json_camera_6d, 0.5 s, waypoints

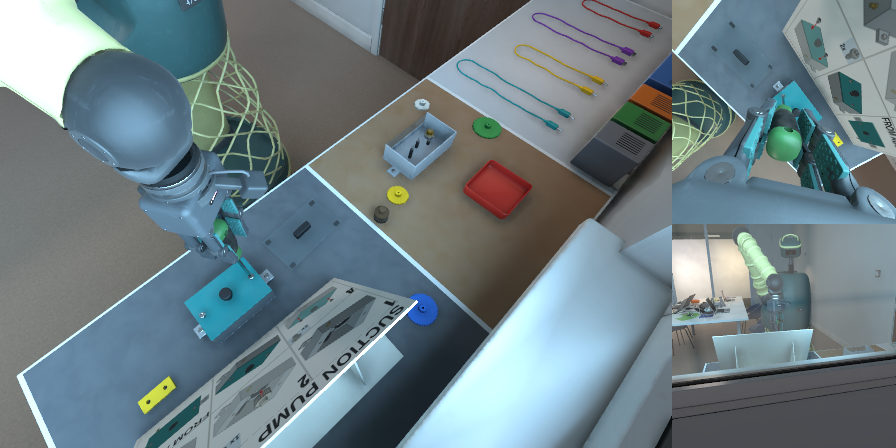R -159 20 467, 1 46 89, -22 86 -45, 31. Camera 645, -1 -46 -89
{"arm": {"position": [-0.159, 0.020, 0.467], "rotation": [0.975, 0.192, -0.110, -0.221, 0.865, -0.451], "gripper": 0.031}}

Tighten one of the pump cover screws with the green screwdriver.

{"arm": {"position": [-0.160, 0.022, 0.473], "rotation": [0.730, 0.603, -0.321, -0.684, 0.649, -0.335], "gripper": 0.021}}
